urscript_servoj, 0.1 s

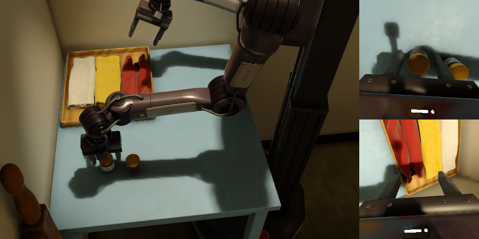R joints -9 -3 -4 122 -46 -87 -52, 445 -118 191, 41 12 -91, 89 16 42, 78. L joints 10 -6 16 81 28 -89 -117, 481 290 36, 3 -14 -99, -96 -27 1, 62. Torso joints 845. Base. Camera 145 962 1039, 11 -65 -75, -99 -16 0
servoj([-0.1614, -0.0542, -0.0692, 2.1235, -0.7949, -1.5250, -0.9054]) # right
rq_move(73) # right
servoj([0.1707, -0.1084, 0.2767, 1.4196, 0.4961, -1.5537, -2.0459]) # left
rq_move(110) # left
set_torso([0.845])
set_base([0.000, 0.000, 0.0000])

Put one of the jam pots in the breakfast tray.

servoj([0.1748, -0.1175, 0.2929, 1.3956, 0.4851, -1.5257, -2.0487]) # left
